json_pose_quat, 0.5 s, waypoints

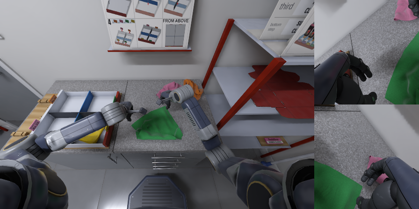R 549 -52 65, 0 1 -100, 91 40 1, 30, tips 15 24 125, 24 70 125, 6 70 125, -10 41 66, -22 39 59. L 453 150 90, 3 1 -100, -100 -9 -3, 30, tips 15 -24 124, 24 -69 125, 6 -69 125, -10 -40 66, -21 -39 59. Base. Head 0 52. Camera 109 1 636, 61 0 -79, 0 -100 0
{"right": {"position": [0.549, -0.052, 0.065], "rotation": [0.001, 0.546, 0.838, 0.004], "gripper": 0.030, "thumb": [0.015, 0.024, 0.125], "index": [0.024, 0.070, 0.125], "middle": [0.006, 0.070, 0.125], "ring": [-0.010, 0.041, 0.066], "little": [-0.022, 0.039, 0.059]}, "left": {"position": [0.453, 0.150, 0.090], "rotation": [0.012, -0.738, 0.675, -0.007], "gripper": 0.030, "thumb": [0.015, -0.024, 0.124], "index": [0.024, -0.069, 0.125], "middle": [0.006, -0.069, 0.125], "ring": [-0.010, -0.040, 0.066], "little": [-0.021, -0.039, 0.059]}, "base": [0.000, 0.000, 0.000], "head": [0.000, 0.908]}

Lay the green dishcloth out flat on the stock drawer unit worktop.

{"right": {"position": [0.560, -0.048, 0.059], "rotation": [0.001, 0.564, 0.826, 0.002], "gripper": 0.031, "little": [-0.021, 0.039, 0.059]}, "left": {"position": [0.452, 0.150, 0.090], "rotation": [0.010, -0.737, 0.676, -0.008], "index": [0.024, -0.070, 0.125], "ring": [-0.010, -0.040, 0.067], "little": [-0.020, -0.039, 0.060]}, "head": [-0.012, 0.904]}
